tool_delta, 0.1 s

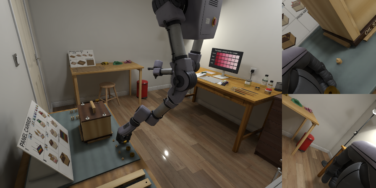R 156 438 1478, 5 95 32, 7 -32 94, 12, tips 15 34 124, 22 60 125, 5 61 126, -11 40 66, -27 38 60. L -87 636 759, 0 100 -1, 98 0 21, 19, tips 15 -28 124, 22 -62 126, 5 -61 125, -11 -40 61, -27 -37 56. Base. Camera 669, 1 39 92, 100 -2 0

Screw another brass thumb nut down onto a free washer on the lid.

R500500500500500500501t500500500i500500500m500499500r500500499l500500500 L507492464500500495485t502485496i499509498m500506498r500500497l500500498 B500500500
